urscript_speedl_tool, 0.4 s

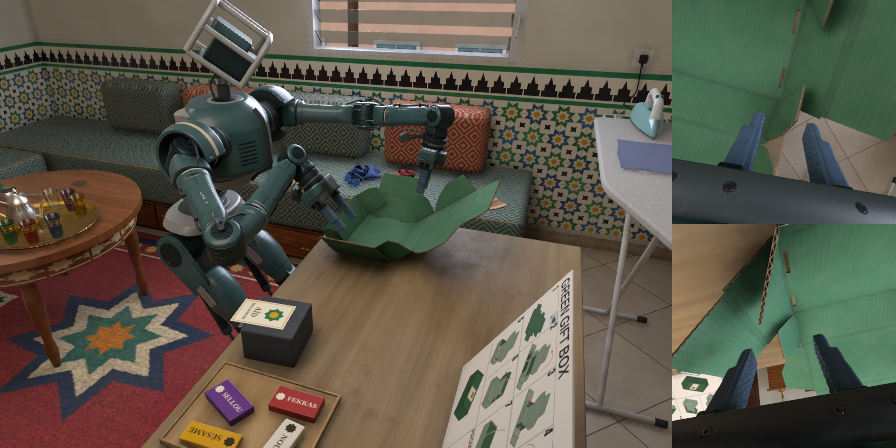R 13 611 1171, 64 71 -29, 41 0 91, 59. L 240 609 1370, -19 98 -5, 38 12 92, 41. Base. Camera 725, -1 47 88, 100 2 0

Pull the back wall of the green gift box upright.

speedl(in_tool([0.000, 0.000, 0.000, 0.00, 0.00, 0.00]), a=5) # right
rq_move(118) # right
speedl(in_tool([-0.022, -0.003, 0.101, 0.00, 0.27, -0.03]), a=5) # left
rq_move(174) # left
set_base([0.000, 0.000, 0.000])
